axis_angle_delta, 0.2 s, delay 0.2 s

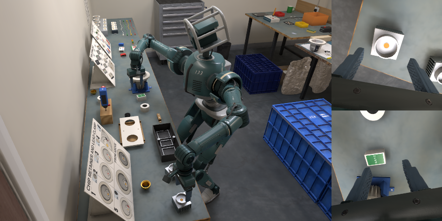R 326 -327 153, 0 -8 -100, 100 -6 0, 56. L 533 505 96, -1 0 -100, -15 -99 0, 80. Base. Camera 949 1037 971, -44 -70 -57, -85 53 0

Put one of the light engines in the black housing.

right position: -1.8 -1.3 -2.5; rotation: -0.05 0.02 -1.00 43.8
left position: 0.1 0.4 -0.6; rotation: 0.16 -0.48 -0.86 0.3
